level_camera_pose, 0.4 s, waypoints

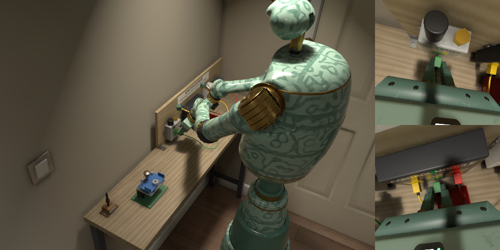R 100 1055 1566, -41 87 26, 51 -1 86, 17. L -3 1056 1389, -42 87 26, 51 -1 86, 17. Base. Camera 1982, 1 59 81, 100 -2 0
R525764641459587526551499586017 L499764597458587526551499586017 B500500500

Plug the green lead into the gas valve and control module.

R524764642458587526550499586001 L498764598458587526552499586000 B500499500
